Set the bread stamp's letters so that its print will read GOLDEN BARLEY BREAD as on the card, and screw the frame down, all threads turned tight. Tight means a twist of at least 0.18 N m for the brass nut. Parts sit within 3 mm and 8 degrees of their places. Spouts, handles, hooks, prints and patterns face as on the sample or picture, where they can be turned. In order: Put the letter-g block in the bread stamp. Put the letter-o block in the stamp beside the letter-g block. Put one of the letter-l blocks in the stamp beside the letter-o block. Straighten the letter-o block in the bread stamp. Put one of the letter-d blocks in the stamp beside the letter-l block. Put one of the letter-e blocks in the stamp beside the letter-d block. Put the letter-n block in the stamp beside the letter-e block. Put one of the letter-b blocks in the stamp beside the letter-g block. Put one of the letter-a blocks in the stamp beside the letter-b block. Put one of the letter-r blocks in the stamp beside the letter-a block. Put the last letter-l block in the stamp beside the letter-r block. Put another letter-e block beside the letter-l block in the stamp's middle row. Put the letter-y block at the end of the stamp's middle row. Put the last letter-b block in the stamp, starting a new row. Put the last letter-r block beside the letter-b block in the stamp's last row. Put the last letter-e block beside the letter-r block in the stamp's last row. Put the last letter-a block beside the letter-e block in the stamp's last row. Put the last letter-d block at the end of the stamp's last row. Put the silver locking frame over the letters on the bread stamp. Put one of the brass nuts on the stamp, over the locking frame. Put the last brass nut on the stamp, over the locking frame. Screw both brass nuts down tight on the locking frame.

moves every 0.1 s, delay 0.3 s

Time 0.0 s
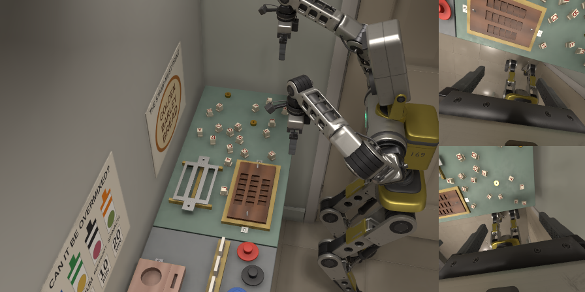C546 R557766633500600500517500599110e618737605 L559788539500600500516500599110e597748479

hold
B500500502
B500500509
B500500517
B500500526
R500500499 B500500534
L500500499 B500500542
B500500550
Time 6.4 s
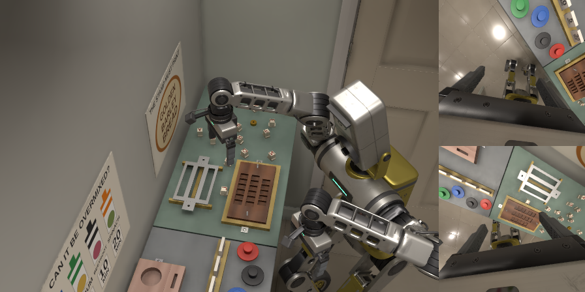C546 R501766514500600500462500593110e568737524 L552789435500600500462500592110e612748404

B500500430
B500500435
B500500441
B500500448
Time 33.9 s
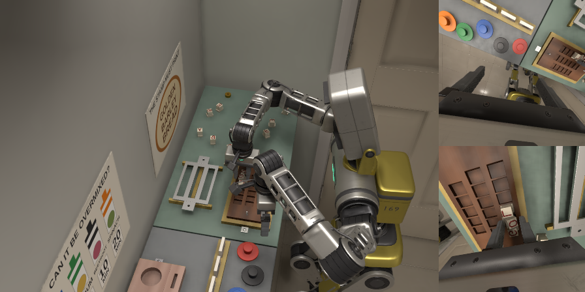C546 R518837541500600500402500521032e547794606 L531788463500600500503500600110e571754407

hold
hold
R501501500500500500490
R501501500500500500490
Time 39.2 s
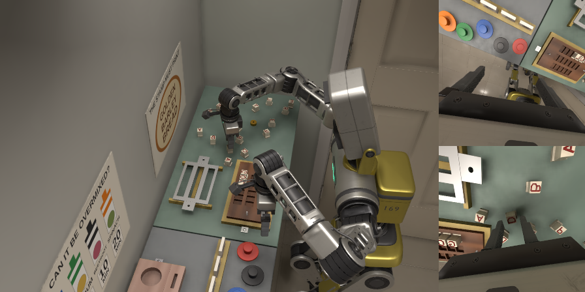C546 R508836583500600500482500598035e564795627 L531788463500600500503500600110e571754407

R500516499500499500500
R500516500
R500510500
R500505500
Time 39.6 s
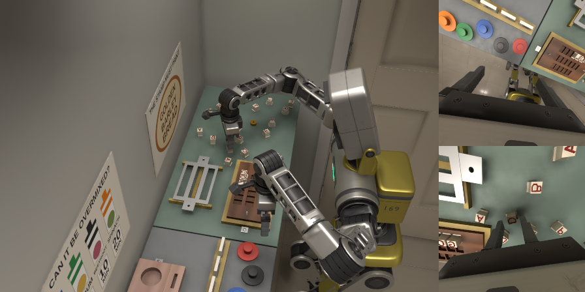C546 R508839583500600500482500598035e564796627 L531788463500600500503500600110e571754407

R500503500500500500465
hold
hold
hold
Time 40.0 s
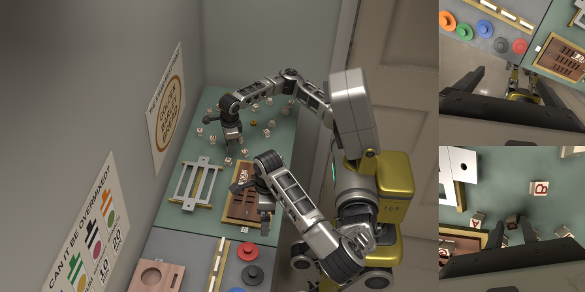C546 R508843583500600500481500598034e564798627 L531788463500600500503500600110e571754407

R500499500
R500492500
R500484499e500489499
R502480493500496500500e496489496
R503478485500491500500e493491493
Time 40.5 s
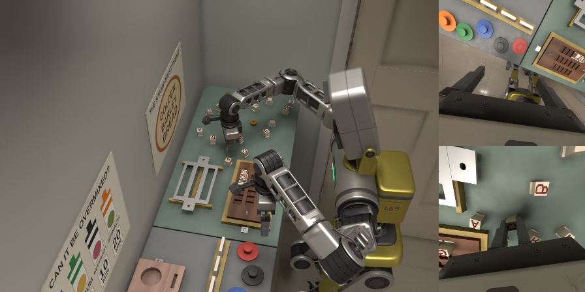C546 R508843583500600500481500598019e564797627 L531788463500600500503500600110e571754407

R505480472500482500500e488490488
R508482459500474500500
R510487448500468500500
R511494442500464500500
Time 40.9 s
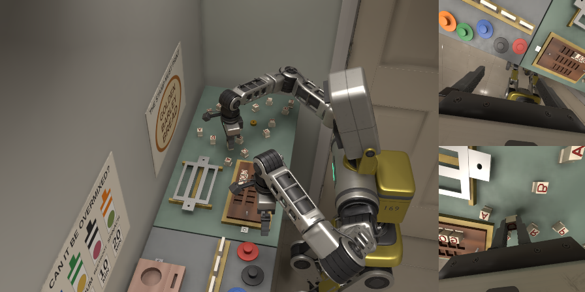C546 R509834579500600500472500596019e561793624 L531789463500600500503500600110e571754407

R511498439500462500500
R511500440500462500500e476496462
R510501446499466500500e480496463
R509502454499471500500
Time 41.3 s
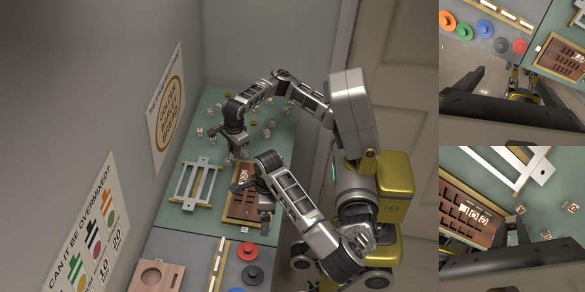C546 R513829555500600500429500570019e550790611 L531788463500600500503500600110e571754407

R506504467500480500500
R504506480500488500500
R502504491499494500500
hold
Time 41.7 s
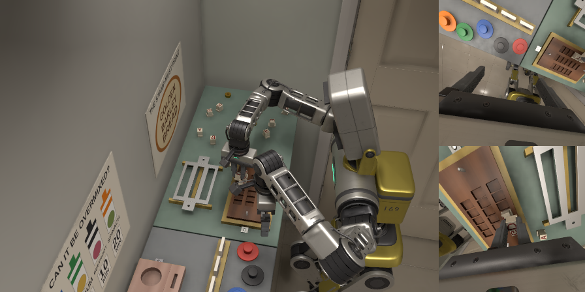C546 R516830533500600500404500528019e542790597 L531788463500600500503500600110e571755407

hold
hold
R500507501
R500514501
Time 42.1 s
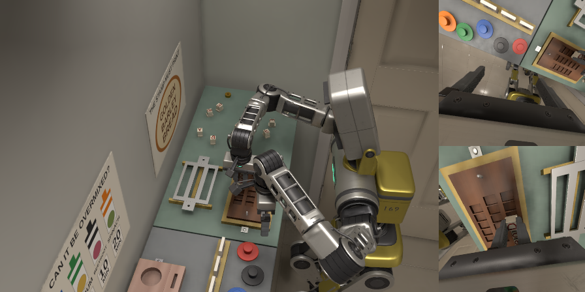C546 R517831529500600500402500521019e542790596 L531788463500600500503500600110e571755407

R500515500
R500511500
R500509500
R500507500
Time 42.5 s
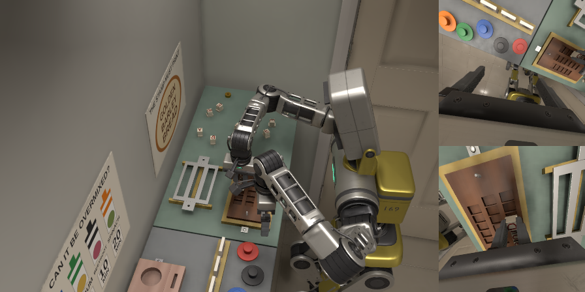C546 R517835529500600500402500521019e542793596 L531788463500600500503500600110e571755407

R500505500
R500503500500500500510
R500502500500500500507
hold
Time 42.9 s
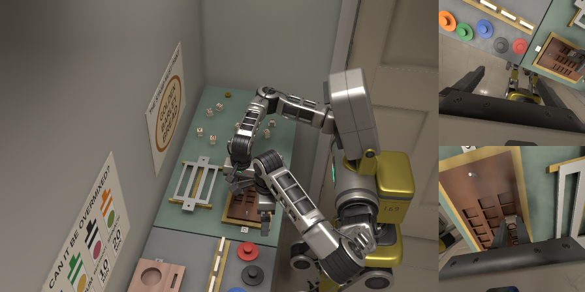C546 R517839529500600500402500521019e542795596 L531788463500600500503500600110e571755407

hold
R500498500
R500489500
R500480501500501500500
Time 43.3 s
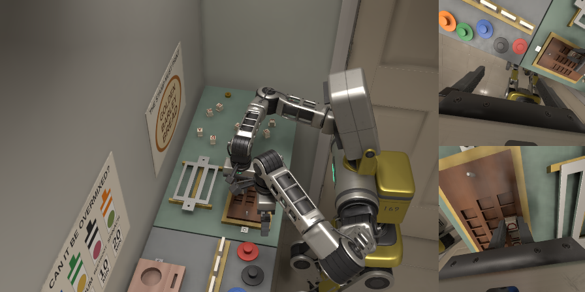C546 R517839529500600500402500521026e542795596 L531788463500600500503500600110e571755407

R499480506500504500500
R497485513500507500509
R494492527500513500500e509494520
R492497539500520500500e514498530
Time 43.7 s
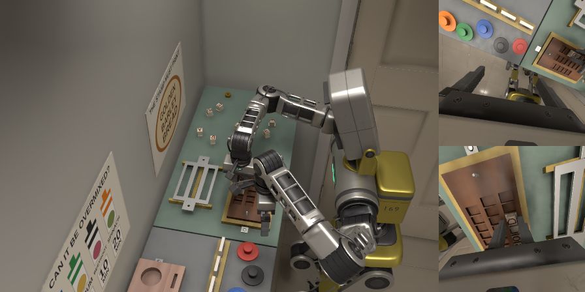C546 R517833530500600500403500524026e542792597 L531788463500600500503500600110e571755407

R491500548500526500500e518500534
R490501554500529500500
R489500557500530500500 L500500500
R489500557501530499500
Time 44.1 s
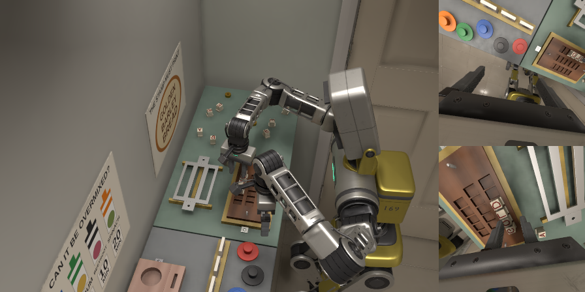C546 R514831546500600500413500550035e548791608 L531789463500600500503500600110e571754407

R489500557501530499500
R489501557501530500500
R489500557500530500500e521500520
R489500556500530500500e520499517
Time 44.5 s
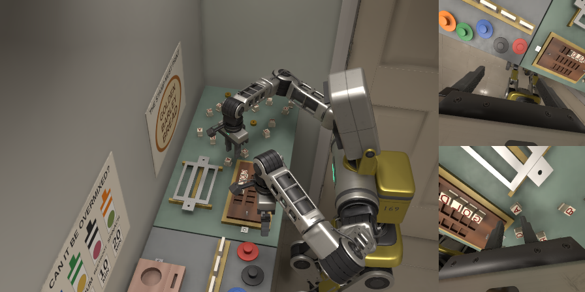C546 R510831571500600500445500583035e559792622 L531789463500600500503500600110e571755407

R489500556501530501500e518499514
R489500557501530500500
R488499557500530500500
R488501556500530500500
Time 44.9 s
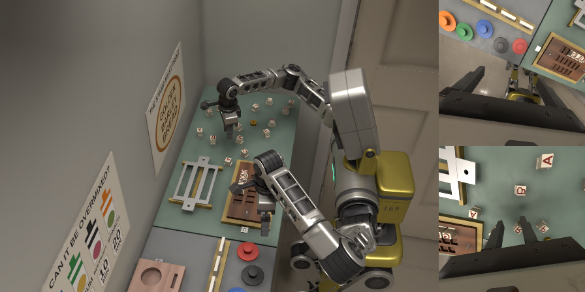C546 R506831596500600500488500599035e568793629 L531789463500600500503500600110e571755407

R489504556501530500500
R490506556501529500500
R490509550501526501500
R491511542501523501500
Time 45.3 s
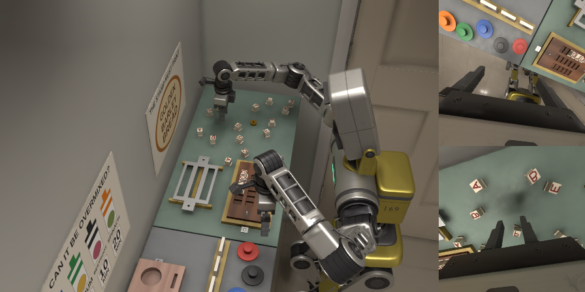C546 R502831622501600500534500594035e571793631 L531789463500600500503500600110e571755407

R493510530501516500500e493499495
R495507518500509500500e496498496
R497503507500504501500
hold
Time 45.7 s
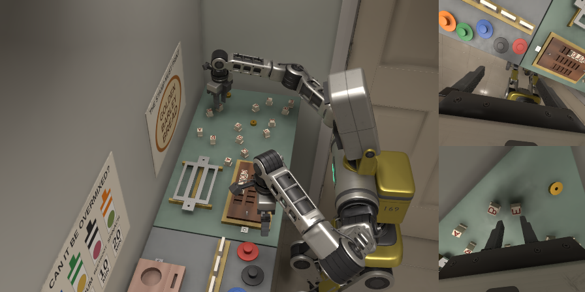C546 R499836641501600500563500577035e569794630 L531789463500600500503500600110e571755407

R500500500
hold
hold
hold
R500508500
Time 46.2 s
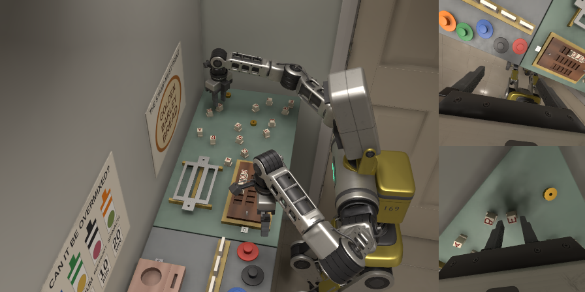C546 R498836643500600500566500575035e568794630 L531789463500600500503500600110e571754407

R500516500
R500516501
R500510500
R500505500
R500503500500500500465
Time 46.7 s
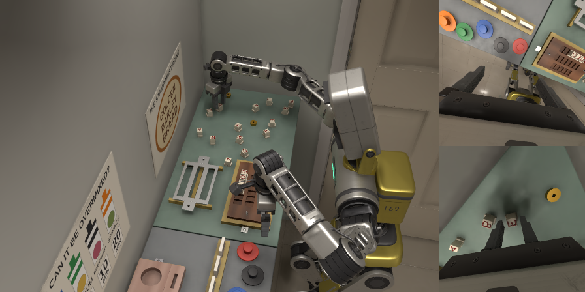C546 R498841643500600500566500575035e569796630 L531789463500600500503500600110e571754407

hold
hold
hold
R500499500
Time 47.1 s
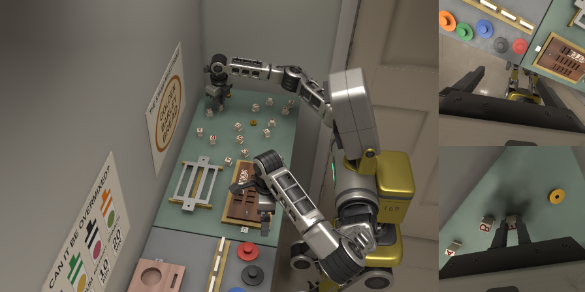C546 R498843643500600500566500575019e569797630 L531789463500600500503500600110e571754407

R500493500
R500485499500499500500
R501479493500497500500
R502478485500493500500
R505479472500486500500
R507482460500480500500
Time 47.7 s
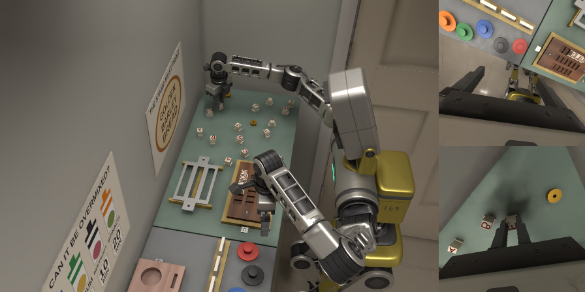C546 R498839642500600500565500576019e569795630 L531789463500600500503500600110e571754407

R509488450500474499500e505495502
R510494443500471499500
R510498440500470500500
R511500439499470500500
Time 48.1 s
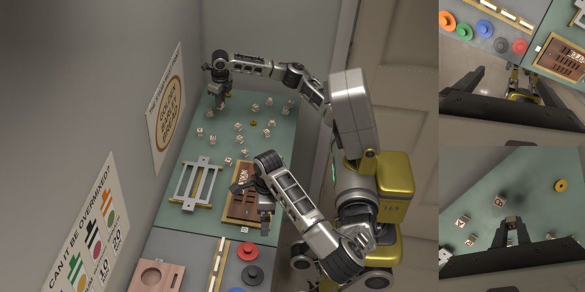C546 R500830628499600500545500589019e570792631 L531789463500600500503500600110e571754407

R511500439499470499500
R510500440500470499500e484497487
R510501440500470499500e483495485
R510500440499470500500
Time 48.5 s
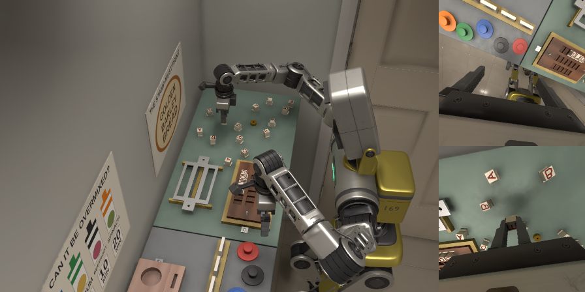C546 R504829602499600500501500600019e567793629 L531789463500600500503500600110e571754407

R511500440499470500500
R511500440499470500500
R510500440500470500500
R510500440500470500500e476495466
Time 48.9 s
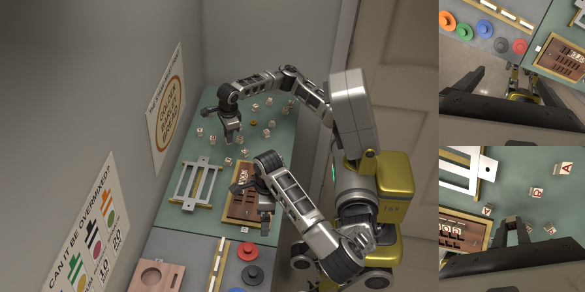C546 R508829575500600500456499590019e558791621 L531789463500600500503500600110e571754407

R510500440499470500500e477494462
R510500442499470500500
R509501447500473500500
R508502454500478500500
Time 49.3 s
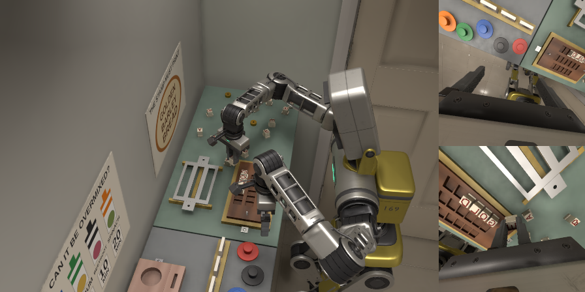C546 R512829549500600501421499561019e547790606 L531789463500600500503500600110e571755407

R506504468499484500500
R503506481499490500500
R501504492
R500502498500499500500
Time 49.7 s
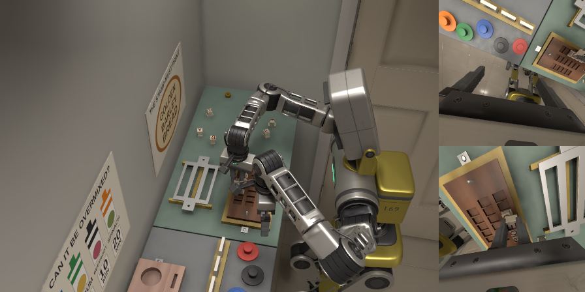C546 R515830527500600500404500527019e540790592 L531789463500600500503500600110e571755407

R500500500
hold
R500501500
R500507500500501500500
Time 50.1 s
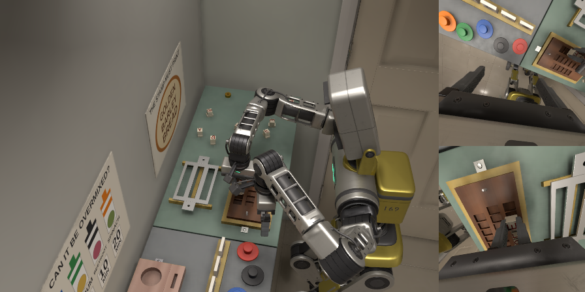C546 R515831523500600500402500521019e540790590 L531789463500600500503500600110e571755407

R500513501
R500513501
R500511500
R500510500
R500508500
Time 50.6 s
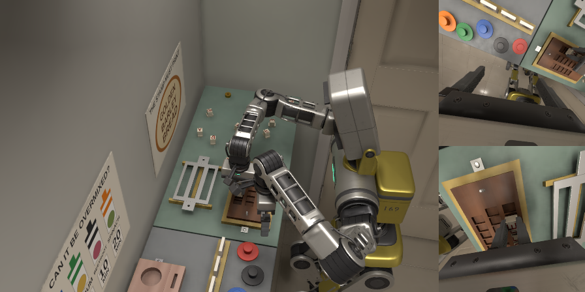C546 R515835523500600500402500522019e540793590 L531789463500600500503500600110e571755407

R500505500
R500503500500500500510
R500502500500500500507
hold
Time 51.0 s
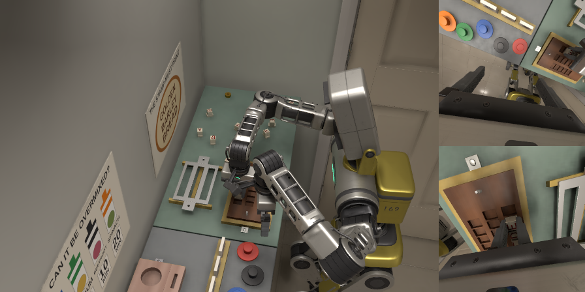C546 R515839523500600500402500522019e539795591 L531789463500600500503500600110e571755407

hold
R500498500
R500489500
R501480501500501500500e501486499
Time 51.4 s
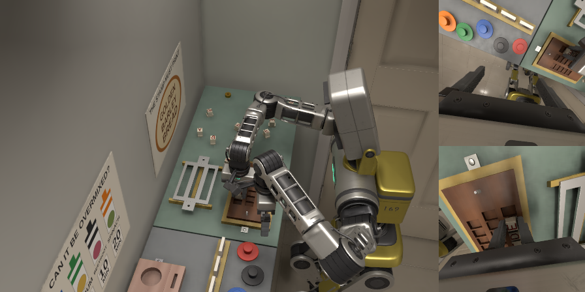C546 R515839523500600500402500522026e539795591 L531789463500600500503500600110e571755407

R503480505500502500500
R506485511500505500509
R513492522500509500500
R519497532500513500500
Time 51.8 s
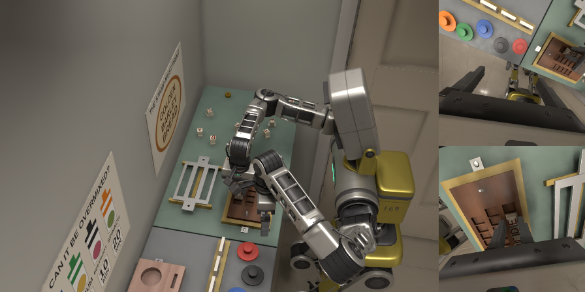C546 R516833524500600500403500523026e540791591 L531788463500600500503500600110e571754407

R523500539500516500500
R526500544500518499500
R527500546500520499500
R528501546500520500500e533501544
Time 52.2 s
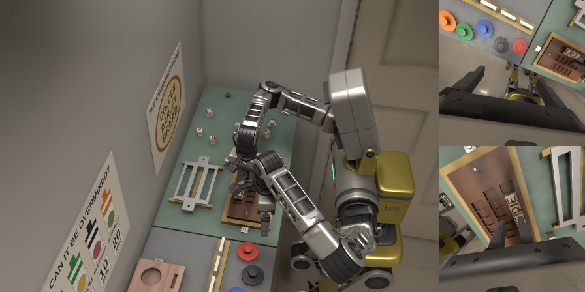C546 R524831537499600500409499541026e546791604 L531789463500600500503500600110e571754407

R528504546501519500500e537501542
R527506546501519499500e541504540
R524509542500518499500
R521511535500515499500
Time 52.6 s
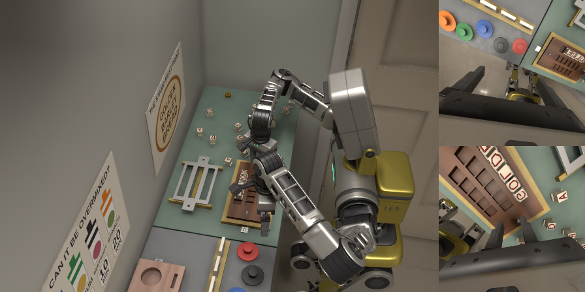C546 R537831557499600500424499566035e560792623 L531789463500600500503500600110e571755407

R515510525500510499500
R509507515501506500500
R504504507501503500500
hold
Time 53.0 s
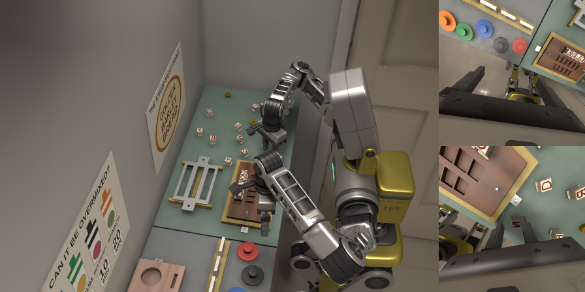C546 R546836572500600499441500581035e578795635 L531789463500600500503500600110e571754407

hold
hold
R499508500
R499515500
R500515500
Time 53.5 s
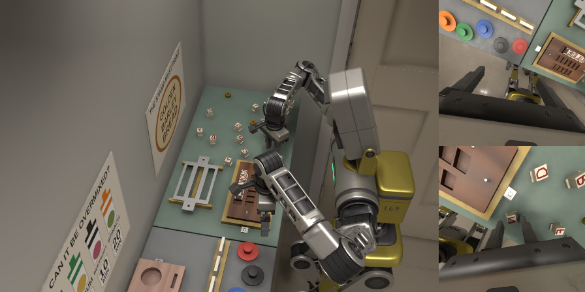C546 R547837573500600500443500582035e580796636 L531789463500600500503500600110e571754407

R500510500
R500505500
R500503500500500500465
hold
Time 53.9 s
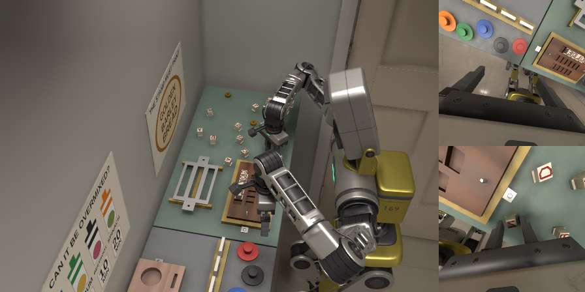C546 R547842573500600500443500582035e580798637 L531789463500600500503500600110e571754407

hold
hold
R500498499
R500492499
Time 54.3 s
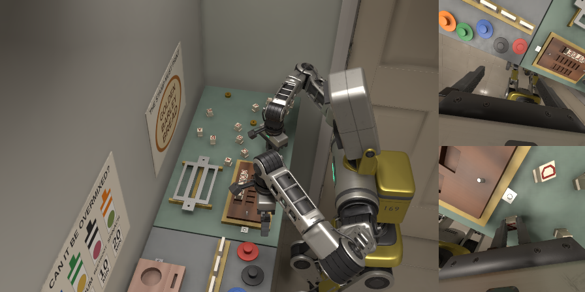C546 R547843574500600500443500582019e580798637 L531789463500600500503500600110e571754407

R500485499
R498480495500498500500
R493478488500495500500
R486480476500491499500
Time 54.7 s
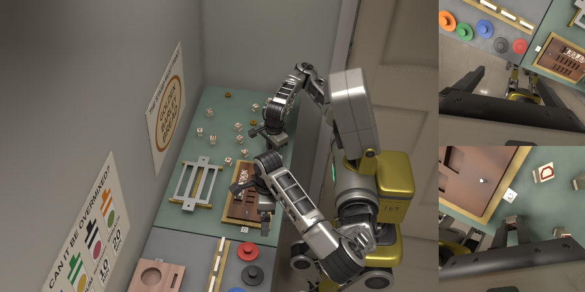C546 R547840573500600500443500582019e579797636 L531789463500600500503500600110e571754407

R480482465500487500500e461486472
R476488456500483500500e457487464
R473494450500481500500
R472498448500481500500
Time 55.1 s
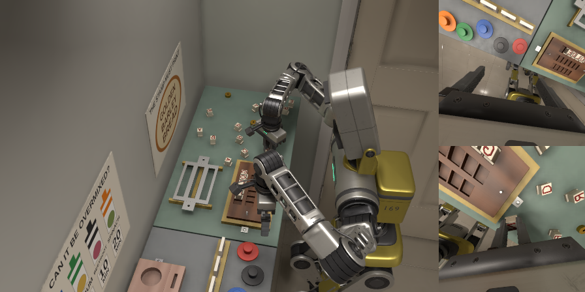C546 R541831564500600500433500574019e567792629 L531789463500600500503500600110e571754407

R472500448499480501500
R472501449499480501500
R471501450499481501500
R474501454499482500500e482498454
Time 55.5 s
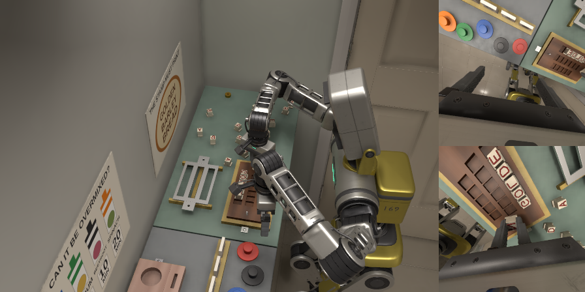C546 R529829542501600501414500551019e549790609 L531789463500600500503500600110e571754407

R478503460500485500500e488497460
R484505472500489501500
R490506484499493501500
R495504493
